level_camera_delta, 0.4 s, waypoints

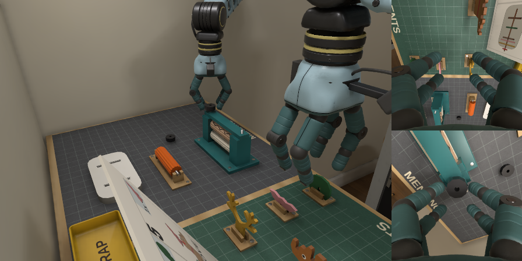R 31 301 742, 0 100 0, -100 0 2, 31, tips 19 -24 131, 19 23 131, -19 23 131, -19 -23 131. L 146 216 320, 1 100 0, -89 0 -46, 40, tips 19 28 131, 19 -28 131, -19 -28 131, -19 28 131. Base. Camera 411, -1 46 89, 100 3 0

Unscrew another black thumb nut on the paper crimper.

R517500489500631500501t500500500i500500500m500500500r500501500 L500500499t500500500i500500500m500500500r500500500 B500500500
